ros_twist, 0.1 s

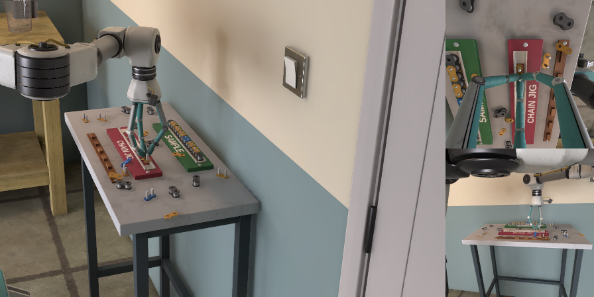R 507 -309 41, -1 0 -100, -84 54 1, 2, tips 0 -7 199, 7 4 200, -7 4 200. Base. Camera 13 -1834 756, 39 83 -40, 91 -41 3

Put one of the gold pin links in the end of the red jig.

twist: {linear: {x: -0.001, y: 0.002, z: -0.017}, angular: {x: -0.19, y: 0.03, z: -0.13}}
gripper: {position: 0.000}
thumb: {thumb_x: 0.000, thumb_y: 0.000, thumb_z: 0.000}
index: {index_x: 0.000, index_y: 0.000, index_z: 0.000}
middle: {middle_x: 0.000, middle_y: 0.000, middle_z: 0.000}
cmd_vel: {linear: {x: 0.000, y: 0.000}, angular: {z: 0.00}}
